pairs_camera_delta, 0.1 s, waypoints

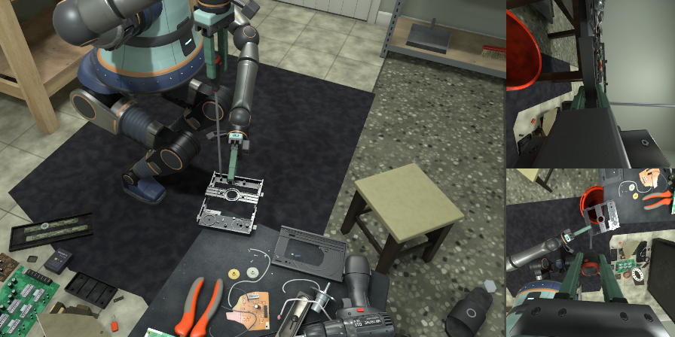R -78 -217 882, -3 69 72, -56 59 -58, 30. L -61 32 1141, -9 82 -56, 0 -57 -82, 20. Camera 865, 4 -69 -73

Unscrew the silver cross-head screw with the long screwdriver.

R: position x=-1 y=+3 z=+0 rotation rx=+1.1 ry=-19.2 rz=-20.1 grip=-9 | L: position x=-1 y=+0 z=+0 rotation rx=-0.3 ry=+0.0 rz=+0.8 grip=-20
